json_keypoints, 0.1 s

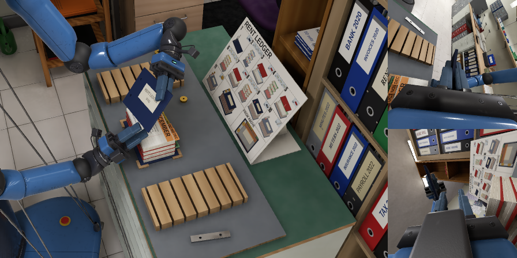R 439 10 157, 81 31 50, 49 10 -87, 28. L 506 29 283, -14 -91 -39, -73 -17 66, 9. Base. Camera 532 -982 1309, 5 66 -75, 100 -1 5
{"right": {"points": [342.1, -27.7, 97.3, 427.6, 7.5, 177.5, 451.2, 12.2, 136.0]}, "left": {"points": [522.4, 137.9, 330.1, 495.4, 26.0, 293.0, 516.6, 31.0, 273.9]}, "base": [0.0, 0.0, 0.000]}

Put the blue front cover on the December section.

{"right": {"points": [338.7, -20.2, 89.8, 408.4, 17.0, 183.3, 438.2, 23.5, 146.2]}, "left": {"points": [522.5, 137.9, 330.4, 498.9, 26.9, 290.2, 513.5, 30.3, 277.0]}, "base": [0.0, -0.1, 0.000]}
